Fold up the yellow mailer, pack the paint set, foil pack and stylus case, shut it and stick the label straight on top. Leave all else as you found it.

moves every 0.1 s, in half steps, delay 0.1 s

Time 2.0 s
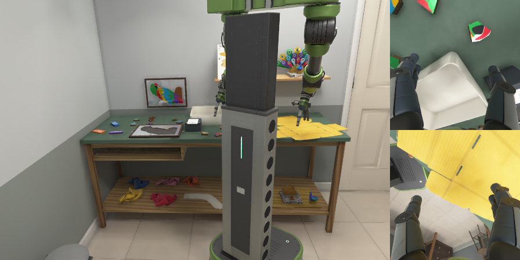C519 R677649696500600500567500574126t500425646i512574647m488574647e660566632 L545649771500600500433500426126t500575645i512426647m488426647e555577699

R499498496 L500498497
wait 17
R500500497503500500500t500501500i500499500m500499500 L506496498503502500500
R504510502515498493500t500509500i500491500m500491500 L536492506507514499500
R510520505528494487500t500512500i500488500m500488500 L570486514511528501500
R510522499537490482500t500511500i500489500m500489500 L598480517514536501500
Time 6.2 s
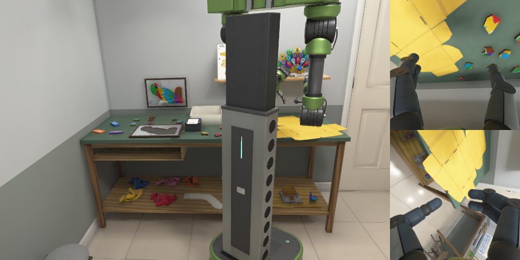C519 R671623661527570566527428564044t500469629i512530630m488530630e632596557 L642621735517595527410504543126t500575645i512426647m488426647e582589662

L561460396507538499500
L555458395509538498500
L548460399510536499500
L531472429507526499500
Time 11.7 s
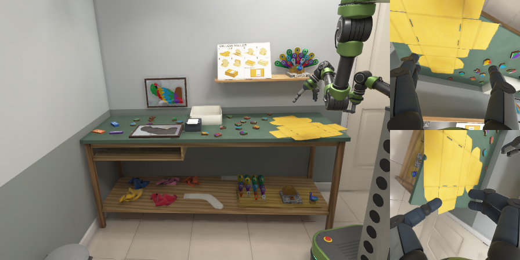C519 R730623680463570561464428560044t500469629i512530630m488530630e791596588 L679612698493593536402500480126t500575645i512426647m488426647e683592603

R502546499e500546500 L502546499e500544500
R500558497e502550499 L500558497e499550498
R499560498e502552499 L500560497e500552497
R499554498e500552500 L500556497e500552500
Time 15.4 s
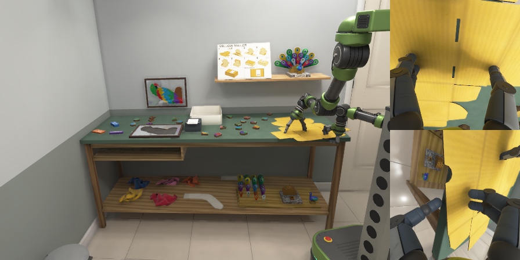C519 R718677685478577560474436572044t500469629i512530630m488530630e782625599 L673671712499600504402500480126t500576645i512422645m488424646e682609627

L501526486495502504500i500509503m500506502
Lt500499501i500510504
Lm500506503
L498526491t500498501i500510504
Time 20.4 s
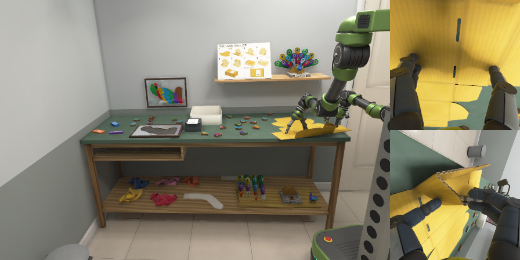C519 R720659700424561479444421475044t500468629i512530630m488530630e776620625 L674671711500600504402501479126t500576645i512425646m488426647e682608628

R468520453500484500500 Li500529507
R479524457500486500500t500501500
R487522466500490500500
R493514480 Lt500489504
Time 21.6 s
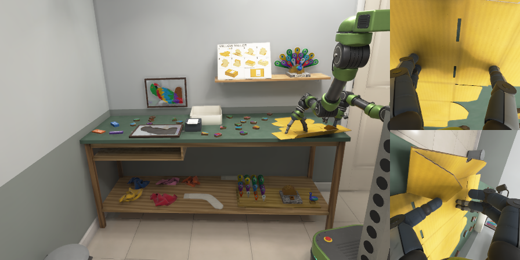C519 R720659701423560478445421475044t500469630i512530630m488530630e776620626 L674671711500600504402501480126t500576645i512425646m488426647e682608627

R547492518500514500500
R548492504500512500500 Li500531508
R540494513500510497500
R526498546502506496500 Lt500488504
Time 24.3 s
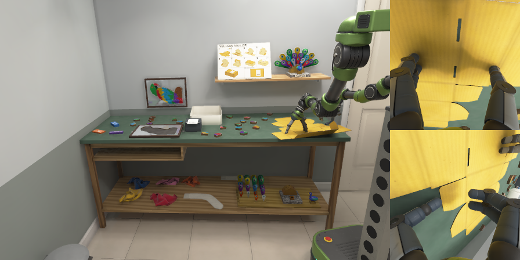C519 R736670745436576492426436479044t500469629i512530630m488530630e773595664 L674671711501600503402501480126t500577645i512427647m488428647e682608628

R484506500 L496534495t500484506
R483504499
R485504497 Lt500483506i500531506m500503501
R486502499
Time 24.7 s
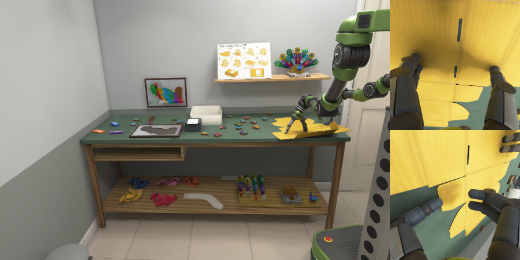C519 R735670746436577492426436479043t500470629i512530630m488530630e772593666 L674671711501600504402502480126t500577645i512427647m488428648e682608628

R486498499499498498500 Lt500482506
R486492499499498496500 Lm500502501
R485484497501498492500t500500501 Lt500481506i500530506
R485478497504500489500t500502500 Lm500501500
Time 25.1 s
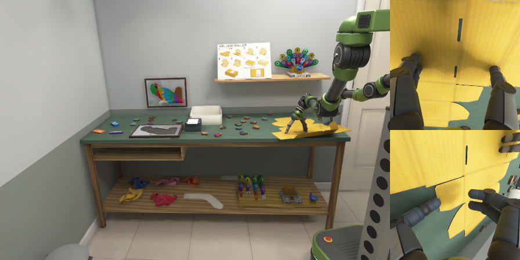C519 R734669746437577492425437479047t500466630i512530630m488530630e771593665 L674671711501600504402502480126t500577645i512427647m488428647e682608628

R481472496504500486500t500504500 Li500530506
R478470495504500483500 Lt500480506m500501500
R471470493503500479500t500506499 Lt500480507i500529507
R467470492503500479500t500507499 Lm500500501
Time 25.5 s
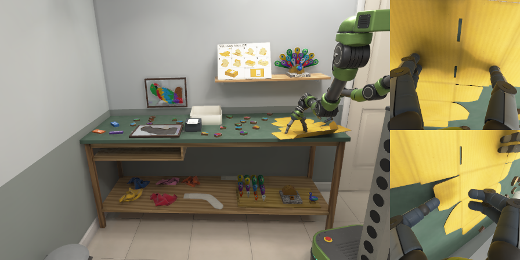C519 R732665746444583494420444477048t500464631i512530630m488530630e769595663 L674671712501600504402502480126t500577645i512427647m488428647e682608628

R460472490505500478500t500508498 Lt500480507i500529506
R454476489505500478500t500508498
R450480487503498476500t500508499 Lt500479507m500500499
R451486489503500479500 Lm500500499
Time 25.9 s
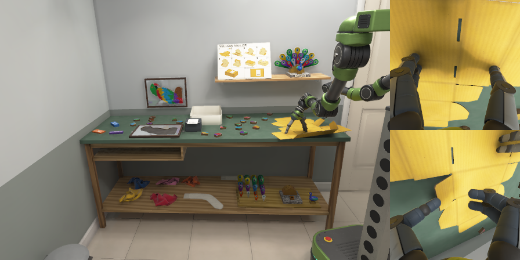C519 R727658745458591497412459476044t500469629i512530630m488530630e762595661 L674671712501600504402501480126t500576645i512427647m488427648e682608628

R476486494499500496500 Li500528506
R511486501494500515500t500501501
R546506511492500533500t500499501 Lt500479506
R570530517491500542500t500496501 L501534492499504498500t500479506m500500501
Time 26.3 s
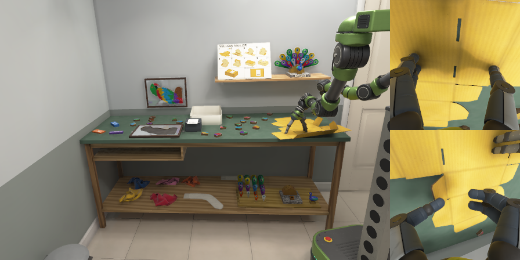C519 R724656744461592497411462475039t500474629i512530630m488530630e760595661 L673671711500600504402501480126t500576646i512426646m488426646e682608628

R565560515491500545500
R547574512492500541500t500496500
R511564504493500529500t500498500
R478542495497500518500 Lm500501500
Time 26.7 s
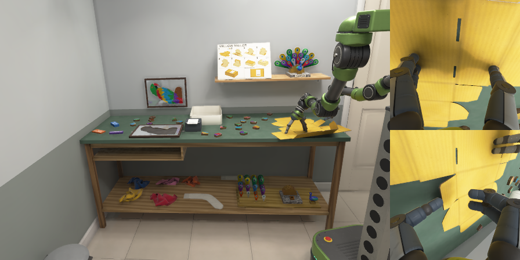C519 R734665746438578491425437478043t500470629i512530630m488530630e772594665 L673671711500600503402501480126t500575645i512426646m488426647e682608628

R454508492500500516500
R445482491504500517500
R445462491504500517500 Li500530507
R447454490502498514500 Lm500501500
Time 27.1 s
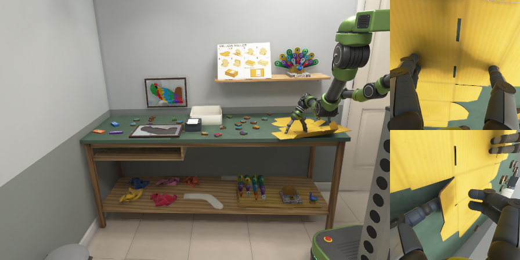C519 R727666745430571491432430478044t500469629i512530630m488530630e771596663 L673671711500600504402501480126t500575645i512426646m488426647e682608628

R442462487
R433476486500500500500
R426496484500500494500
R427512485501502489500
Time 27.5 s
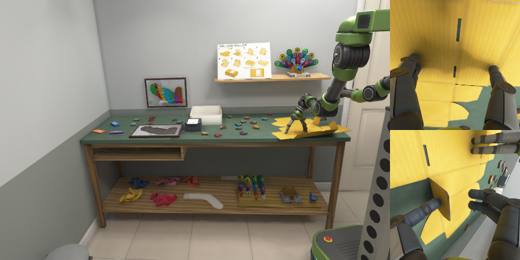C519 R719660743427567491436427477045t500468630i512530630m488530630e769597661 L673671711500600503402501480126t500575645i512426647m488426646e682608628

R437528488502502487500
R448540489502502487500
R462546493502500490500t500501500
R475544495501500492500 Lt500478507
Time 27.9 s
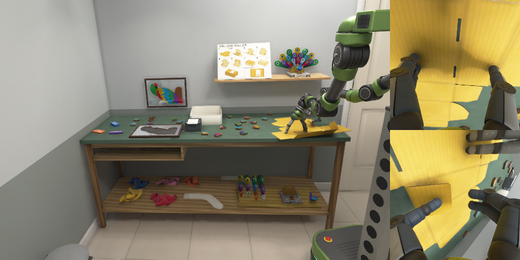C519 R708664740431572493431432477044t500469629i512530630m488530630e762595661 L673671711500600503402501480126t500575645i512426647m488426646e682608628

R485532497500500494500
R494514500
R502496499500500503500 Lm500501501
R508480501498500507500t500496502
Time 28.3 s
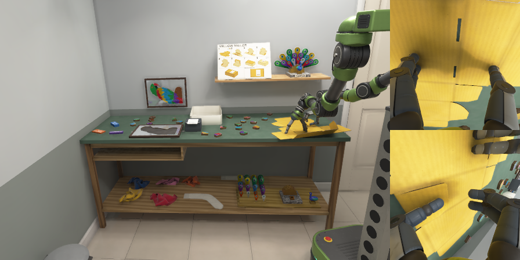C519 R705668740434575494428435477040t500472628i512530630m488530630e759592663 L673671711500600504402501480126t500575645i512426647m488426646e682608628

R519468504498500510500t500496502
R531460508498500510500t500497501
R539464509496498511500
R542472509496498511500
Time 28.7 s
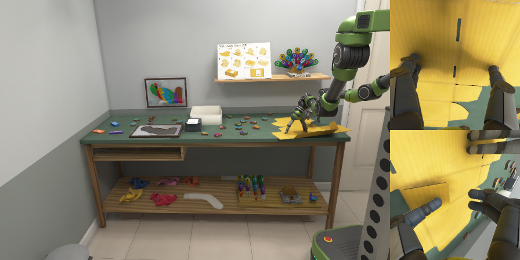C519 R707664740431572493431432477044t500469630i512530630m488530630e762595661 L673671711500600503402501480126t500575646i512426647m488426647e682608628

R546480511496498511500
R547488512498498510500t500501500
R550500513
R552508509500500503500
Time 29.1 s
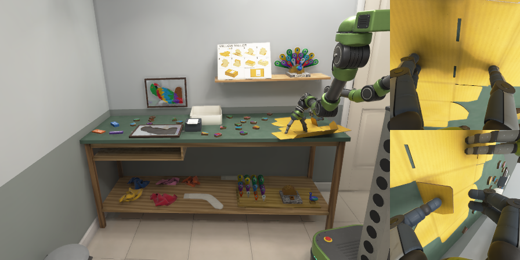C519 R715659742427568491435427478045t500468630i512530630m488530630e767596661 L673671711500600504402501480126t500575646i512426647m488426647e682608628

R563510488
R580508464499500496500
R592506448499500493500 Lt500478506
R597504441501500492500
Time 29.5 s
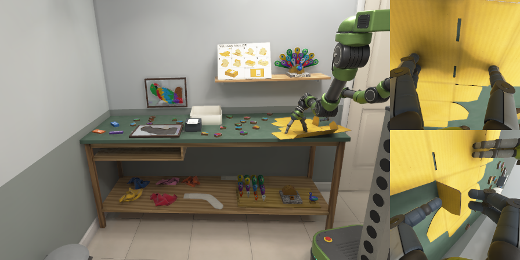C519 R726660741426567491436426478044t500469630i512530630m488530630e773601658 L673671711500600503402501480126t500575646i512426647m488426647e682608628

R598506443499502490500
R601508446499502490500 Lm500502500
R602510453498500488500
R601514462498500488500
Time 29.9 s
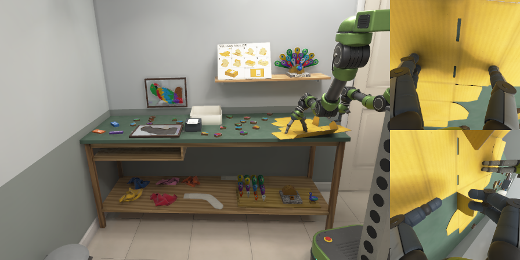C519 R744661731430571492432430478044t500469630i512530630m488530630e780610646 L673671711500600504402501480126t500575645i512426647m488426647e682608628

R591518478498500488500
R579524491499500490500
R555530500
R535536504
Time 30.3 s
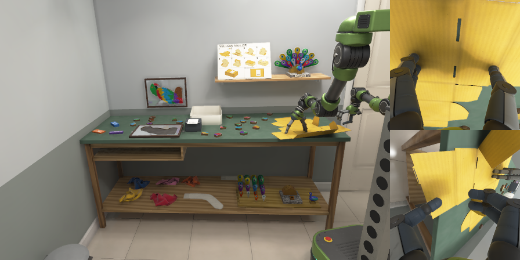C519 R761664726435575491427435479044t500469630i512530630m488530630e785613641 L673671711500600503402501480126t500575645i512426647m488426646e682608628

R515538506
R505534503 Lt500477507
R498524501
hold
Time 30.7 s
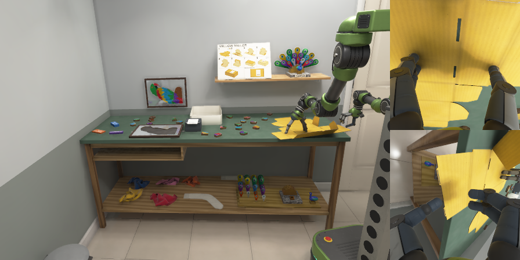C519 R766671726436576491427435479044t500469630i512530630m488530630e786613642 L673671711500600503402501480126t500575645i512426647m488426646e682608628

Lm500501501
hold
hold
R492502499
R483502499
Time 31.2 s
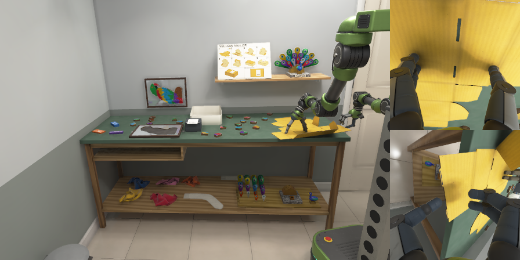C519 R765672726436576491427436479044t500469630i512530630m488530630e786613642 L673671711500600503402501480126t500575645i512426647m488426647e682608628

R479502497 Lm500502501
R480502498
R483500499
R486498499
